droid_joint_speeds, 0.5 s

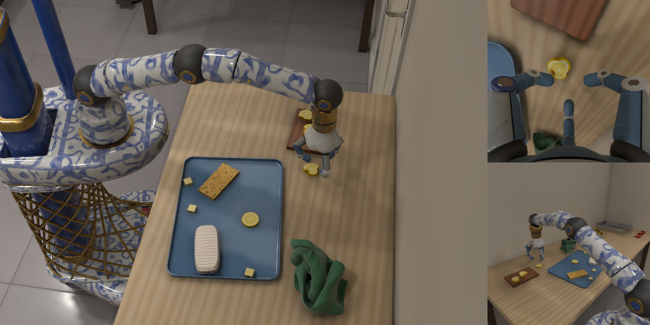R joints 20 58 4 43 -3 79 6, 656 -200 42, 0 0 -100, 92 -40 0, 49, tips 0 -33 134, 28 17 134, -28 17 134. Torso joints 468. Base. Camera 466 -1212 1274, -1 64 -77, 100 -3 -3

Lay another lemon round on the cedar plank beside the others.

[0.03, -0.16, 0.05, 0.44, -0.04, -0.29, -0.28, 0.66, 0.000, 0.000, 0.000, 0.000, 0.000, 0.000, 0.000, 0.000, 0.000, 0.000, 0.000, 0.000, 0.000]
